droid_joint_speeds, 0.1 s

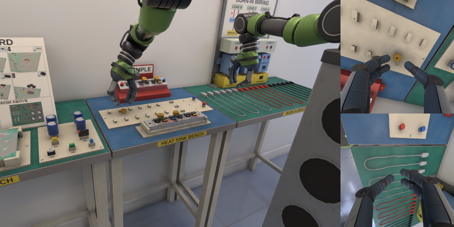R joints 4 -6 96 -7 -110 -9, 432 -263 119, 34 -4 -94, 94 10 33, 13, tips 0 -16 146, 12 15 147, -12 14 146. L joints -11 23 45 -36 -89 -57, 544 196 54, 0 1 -100, -26 97 1, 30, tips 0 24 145, 12 -23 147, -12 -23 147. Torso joints 829. Base. Camera -219 439 392, 77 -46 -43, -48 -87 7

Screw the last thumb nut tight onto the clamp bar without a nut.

[0.00, 0.00, 0.00, 0.00, 0.00, 0.00, 0.89, 0.000, 0.000, 0.000, 0.000, 0.000, 0.000, 0.000, 0.000, 0.000, -0.01, 0.05, -0.18, 0.00, 0.10, 0.08, 0.76, 0.000, 0.000, 0.000, 0.000, 0.000, 0.000, 0.000, 0.000, 0.000, 0.000, 0.000, 0.000, 0.00]
